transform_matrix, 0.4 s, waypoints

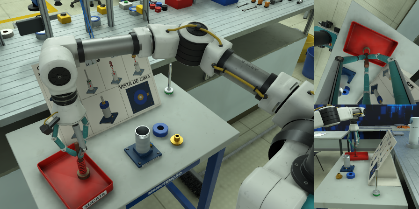R 530 193 113, 0 0 -100, 99 -10 0, 7, tips 0 -10 199, 9 5 199, -8 4 199. Camera -2 392 742, 55 -53 -64, -68 -74 2
matrix: 0.100 0.995 0.001 0.530 0.995 -0.100 -0.002 0.193 -0.002 0.001 -1.000 0.113; gripper: 0.007; thumb: 0.000 -0.010 0.199; index: 0.009 0.005 0.199; middle: -0.008 0.004 0.199

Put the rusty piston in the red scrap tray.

matrix: 0.100 0.995 0.002 0.530 0.995 -0.100 -0.001 0.193 -0.001 0.002 -1.000 0.110; gripper: 0.000; middle: -0.009 0.005 0.199
